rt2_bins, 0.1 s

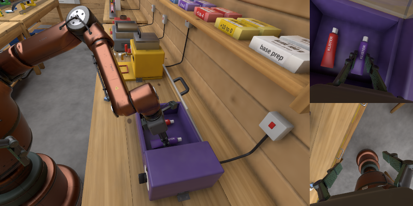R 482 12 1093, 0 0 -100, 0 -100 0, 138. L 696 458 927, 26 25 -93, 71 -71 0, 30. Camera 830 93 1471, -36 66 -66, 84 54 7

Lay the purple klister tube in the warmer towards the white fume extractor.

0 128 128 128 128 128 128 0 129 128 127 129 129 128 173
